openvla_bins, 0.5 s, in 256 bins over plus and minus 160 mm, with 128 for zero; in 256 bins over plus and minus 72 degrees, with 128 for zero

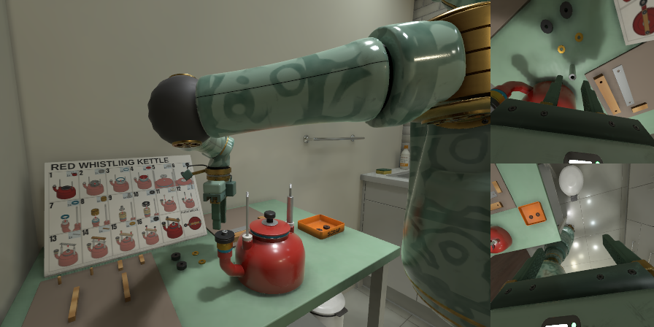R 499 -176 809, -2 99 15, 84 -7 53, 110. L -71 161 614, 1 99 13, 21 -13 97, 36. Base. Camera 345, 0 -99 -13

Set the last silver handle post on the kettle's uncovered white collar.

128 128 128 128 128 128 255 128 149 132 128 128 128 75 128 128 128
